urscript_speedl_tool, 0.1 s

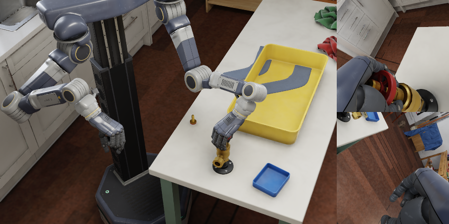R -268 1125 1064, -7 94 -33, 98 0 -21, 14, tips 15 26 125, 15 67 125, 6 44 74, -10 40 66, -21 39 60. L 121 1264 1209, 0 100 1, 90 0 43, 20, tips 15 -32 122, 22 -66 124, 4 -66 124, -13 -66 122, -28 -67 109. Base. Camera 1405, -5 67 74, 100 7 0

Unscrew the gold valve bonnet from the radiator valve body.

speedl(in_tool([0.000, 0.000, 0.000, 0.00, 0.00, 0.00]), a=5) # right
rq_move(218) # right
set_thumb([0.000, 0.000, 0.000]) # right
set_index([0.000, 0.000, 0.000]) # right
set_middle([0.000, 0.000, 0.000]) # right
set_ring([0.000, 0.000, 0.000]) # right
set_little([0.000, 0.000, 0.000]) # right
speedl(in_tool([0.010, -0.004, -0.002, 0.01, 0.01, -2.05]), a=5) # left
rq_move(242) # left
set_thumb([-0.001, 0.011, 0.005]) # left
set_index([0.000, 0.000, 0.000]) # left
set_middle([0.000, 0.000, 0.000]) # left
set_ring([0.000, 0.000, 0.000]) # left
set_little([0.000, 0.000, 0.000]) # left
set_base([0.000, 0.000, 0.00])
